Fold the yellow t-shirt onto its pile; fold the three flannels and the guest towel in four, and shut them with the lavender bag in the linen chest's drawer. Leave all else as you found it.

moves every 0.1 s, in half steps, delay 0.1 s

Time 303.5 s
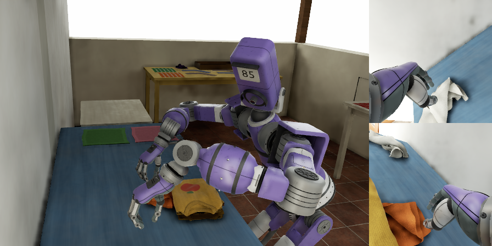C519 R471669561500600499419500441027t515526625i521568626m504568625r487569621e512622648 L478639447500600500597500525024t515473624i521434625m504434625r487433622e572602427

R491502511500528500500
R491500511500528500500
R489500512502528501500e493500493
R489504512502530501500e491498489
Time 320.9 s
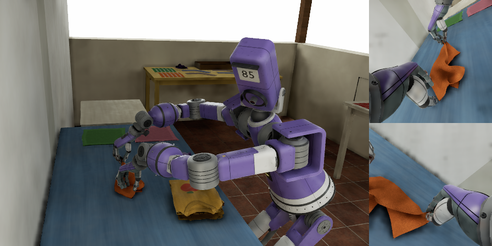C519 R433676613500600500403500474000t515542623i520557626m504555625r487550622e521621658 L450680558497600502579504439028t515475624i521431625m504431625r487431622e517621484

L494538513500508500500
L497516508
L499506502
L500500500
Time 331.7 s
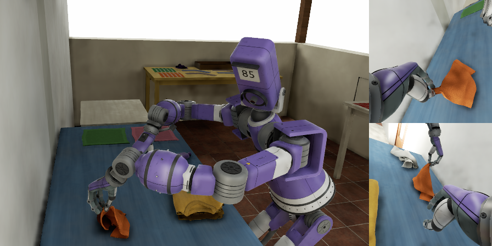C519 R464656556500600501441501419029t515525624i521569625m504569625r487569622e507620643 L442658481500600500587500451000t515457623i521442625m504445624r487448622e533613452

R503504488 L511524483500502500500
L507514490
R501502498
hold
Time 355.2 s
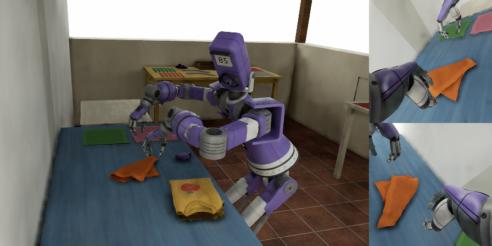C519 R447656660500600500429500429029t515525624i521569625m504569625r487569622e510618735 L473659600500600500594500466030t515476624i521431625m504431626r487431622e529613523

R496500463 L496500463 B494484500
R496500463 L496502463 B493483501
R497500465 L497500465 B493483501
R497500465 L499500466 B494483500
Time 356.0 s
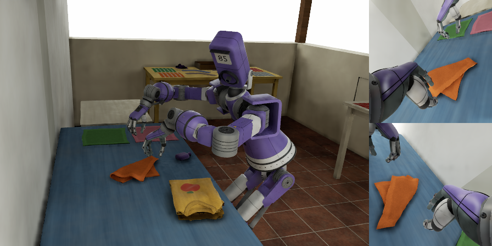C519 R447656660500600500429500429029t515525624i521569625m504569625r487569622e501622741 L473659599500600500594500466030t515476624i521431625m504431626r487431622e542613531

R496500466 L496500466 B494484500
R496500466 L498502467 B494484500
R498500467 L498500467 B494484500
R498500470 L497500469 B494485500
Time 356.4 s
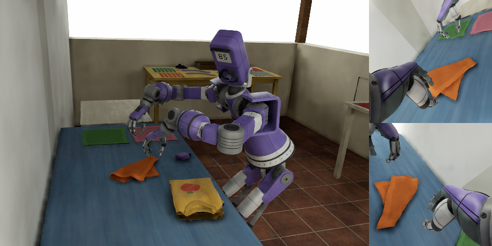C519 R447656660500600500429500429029t515525624i521569625m504569625r487569622e498622742 L473659600500600500594500466030t515476624i521431625m504431626r487431622e547612535

R497500469 L497500469 B494486500
R497500469 L497500469 B494487500
R498500470 L498500470 B495487501
R497500472 L497500472 B495487501
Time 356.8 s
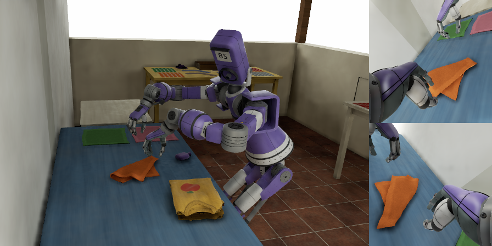C519 R447656659500600500430500429029t515525624i521569625m504569625r487569622e495623743 L474659599500600500594500466030t515476624i521431625m504431626r487431622e551612539

R497500476 L497500476 B496488500
R498500477 L498500477 B496488500
R499500476 L499500476 B496489500
R498500477 L498500477 B496490500
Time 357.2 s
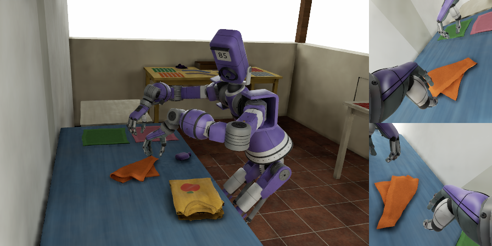C519 R447656659500600500430500429029t515525624i521569625m504569625r487569622e493624744 L473659599500600500594500466030t515476624i521431625m504431626r487431622e555612544

R499500480 L499500480 B496491500
R498500482 L498500482 B497492500
R498500484e492494487 L497500483 B497492500
R498500484 L498500484e507496497 B497493500
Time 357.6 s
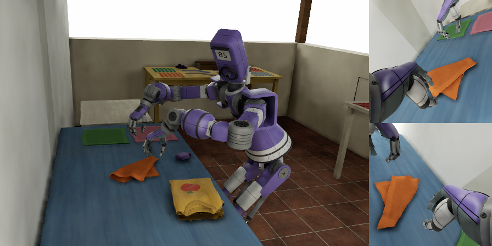C519 R447656659500600500430500429029t515525624i521569625m504569625r487569622e492624745 L473659599500600500594500466030t515476624i521431625m504431626r487431622e557613547

R499500487 L499500487e507494497 B497494500
R501500488 L499500490 B498495500
R499502490 L499502490 B499496500
R498500492 L498500492 B499496500
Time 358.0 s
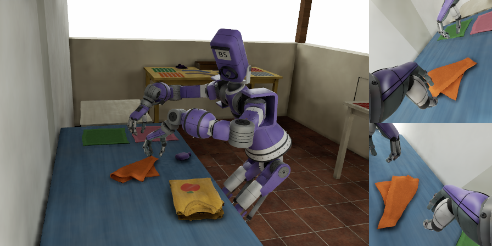C519 R447656659500600500430500429029t515525624i521569625m504569625r487569622e491623745 L474659599500600500594500466030t515476624i521431625m504431626r487431622e558612549

R497500493 L500500493
B499498500
L499500497
hold
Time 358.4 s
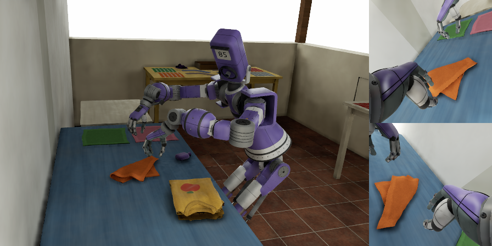C519 R447656659500600500430500429029t515525624i521569625m504569625r487569622e491623745 L474659599500600500594500466030t515476624i521431625m504431626r487431622e559612549

R500500500
hold
hold
R508500496i500499500r500499500 L494500498500506500500t500498501i500502501m500502500r500501500
R517502492t501507499i500496499m500498500 L487500498500510500500t500495499i500503499m500502499
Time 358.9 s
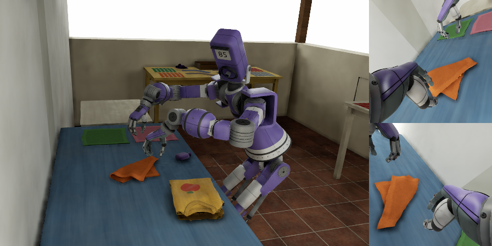C519 R447656659500600500430500429029t515525624i521569625m504569625r487569622e491623745 L473659599500600500594500465029t515475624i521431625m504431626r487431622e558612549

R526506486t500502500i500499500 L479504498500516500500t500499500i500502500m500501500
R533508483t500508498i500496499 L477508499500522500500
R538512479t500498500i500501500 L473512497502526501500
R539518478 L472516496501526503500t500500501
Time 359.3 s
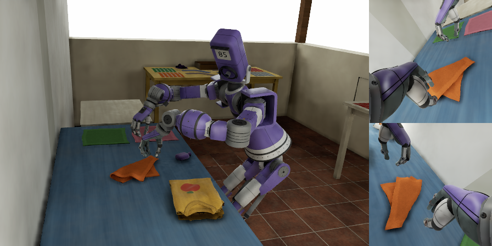C519 R453658656500600500430500429021t515530623i521565625m504567625r487568622e491624745 L469660599500600500589500454026t515474624i521433625m504432625r487432622e555613551

R539526478499500502500t500496501 L472520496501526503500
R537532481 L473526497501524503500
R531534482 L476530496502524501500
R529536486497502501500 L478532497500522500500
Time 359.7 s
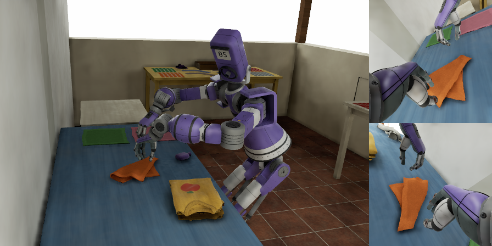C519 R461664651499600499429499429026t515527624i521567625m504567625r487568622e491629743 L463666598499600502577502436026t515473625i521433625m504432626r487432622e549617554

R526540486 L481534497501522503500
R525542488499500502500 L482538498501522503500
R523542487 L485540497501520503500
R519546489499500502500e507520497 L486542496502518501500
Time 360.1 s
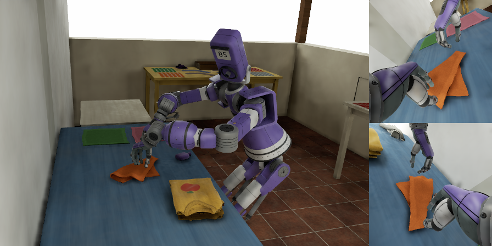C519 R467673648498600498429497430026t515526624i521567625m504567625r487568622e493635742 L459673597498600502566503425026t515473625i521433625m504432626r487432622e544622558

R514548493497500501500 L489544495502516501500
R511548495496500502500 L491546496501514503500
R508544496 L494542498501510503500e489516512
R505532496499500502500 L497532501502506501500
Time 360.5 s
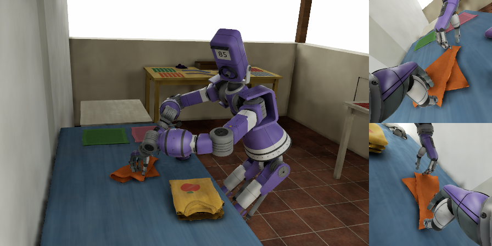C519 R469682647497600496429495430026t515526624i521567625m504567625r487568622e494638742 L457682597497600504558504419026t515473625i521433625m504432626r487432622e542626561

R503518499 L498518499
hold
hold
hold
R500500500 L500502500
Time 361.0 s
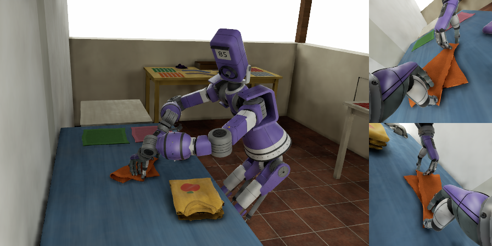C519 R470685647497600496429495430026t515526624i521567625m504567625r487568622e495641742 L457685597497600504557505418026t515473625i521433625m504432626r487432622e541628562

R500504500 L500504500
R500508500 L500506500
R498508499 L500508500
R498508499 L500508500m500501500
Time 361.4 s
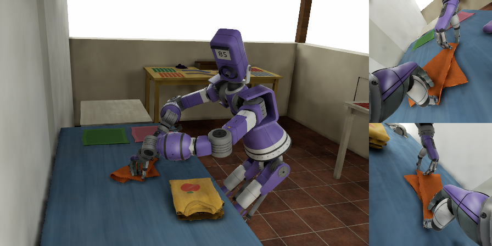C519 R470686647496600496429495430026t515526624i521567625m504567625r487568622e496641741 L456686597497600504557505418026t515473625i521433625m504432626r487432622e541628562

R500508500 L500510500
R500508500
R500508500
R500508500 L501508498i500499500m501500500
